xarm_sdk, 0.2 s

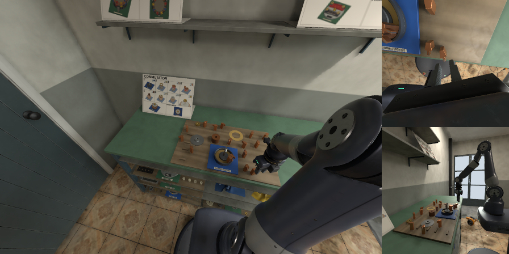R 365 -99 94, 1 0 -100, 41 -91 0, 22. Base. Camera 19 171 690, 68 15 -72, 22 -98 0
arm.set_servo_cartesian([364.9, -99.1, 94.3, 179.8, -0.4, 24.0])
arm.set_gripper_position(172)
base.move(0.0, 0.0, 0.0)

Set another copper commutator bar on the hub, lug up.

arm.set_servo_cartesian([365.1, -98.8, 87.1, 179.8, -0.4, 24.0])
